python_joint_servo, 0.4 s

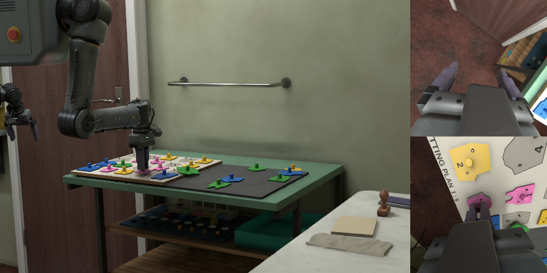R joints -15 -8 14 111 -36 -96 -57, 328 -256 56, 0 0 -100, 98 -22 0, 12. L joints -10 7 16 114 -48 -77 49, 437 330 130, 42 9 -91, 20 -98 0, 94. Torso joints 536. Base. Camera -1615 -1204 503, 93 34 -16, 34 -94 -3
right.servo_j([-0.265, -0.134, 0.244, 1.939, -0.630, -1.671, -0.997])
right.gripper.move(0.012)
left.servo_j([-0.168, 0.124, 0.272, 1.993, -0.839, -1.344, 0.855])
left.gripper.move(0.094)
torso.move(0.536)
base.move(0.000, 0.000, 0.000)

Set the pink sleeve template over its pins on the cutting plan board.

right.servo_j([-0.269, -0.115, 0.232, 1.918, -0.627, -1.645, -0.983])
right.gripper.move(0.000)
